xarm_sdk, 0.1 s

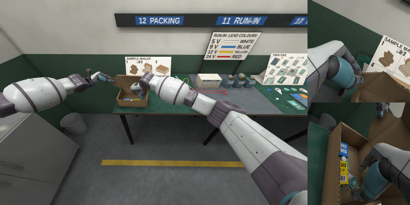R 836 122 70, 25 -12 -96, 53 85 4, 32, tips 21 22 153, 22 95 155, 8 54 93. L 881 329 184, 38 -72 -58, -88 -47 0, 0, tips 22 -50 153, 26 -67 155, 9 -55 79. Base. Head 0 46. Camera 195 0 647, 69 0 -72, 0 -100 0
right.set_servo_cartesian([835.8, 122.5, 69.6, 177.9, 16.0, 147.2])
right.set_gripper_position(231)
right.move_thumb(21.0, 22.0, 153.1)
right.move_index(21.7, 95.1, 155.0)
right.move_middle(8.4, 54.3, 92.9)
left.set_servo_cartesian([881.2, 329.2, 183.5, 179.8, -54.7, -61.7])
left.set_gripper_position(0)
left.move_thumb(21.7, -50.0, 152.8)
left.move_index(25.9, -67.1, 155.0)
left.move_middle(8.5, -55.4, 78.5)
base.move(0.0, 0.0, 0.0)
head.move(0.1, 46.0)

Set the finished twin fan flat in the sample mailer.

right.set_servo_cartesian([837.9, 121.0, 65.1, 177.9, 16.1, 147.2])
right.set_gripper_position(232)
right.move_thumb(21.2, 22.0, 153.1)
right.move_index(21.6, 94.7, 155.0)
right.move_middle(8.1, 54.5, 92.2)
left.set_servo_cartesian([881.2, 329.2, 183.9, 179.8, -54.6, -61.6])
left.move_thumb(28.7, -64.0, 147.8)
left.move_index(27.8, -51.4, 149.0)
left.move_middle(8.5, -55.5, 78.5)
